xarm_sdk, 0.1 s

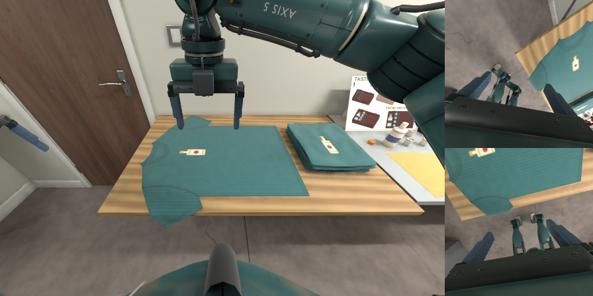R 415 31 345, 0 0 -100, 0 -100 0, 110. L 372 482 262, 10 -27 -96, 70 -66 26, 110. Base. Head 0 40. Camera 114 0 525, 77 0 -64, 0 -100 0
right.set_servo_cartesian([415.2, 31.2, 344.5, -180.0, 0.0, 0.0])
right.set_gripper_position(850)
left.set_servo_cartesian([372.0, 482.0, 262.2, 165.0, 7.0, 44.7])
left.set_gripper_position(850)
base.move(0.0, 0.0, 0.0)
head.move(0.1, 40.1)

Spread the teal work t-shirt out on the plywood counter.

right.set_servo_cartesian([415.5, 31.0, 344.6, -180.0, 0.0, 0.0])
left.set_servo_cartesian([393.9, 478.5, 212.4, 165.1, 13.6, 55.8])
base.move(0.2, 0.0, 0.0)
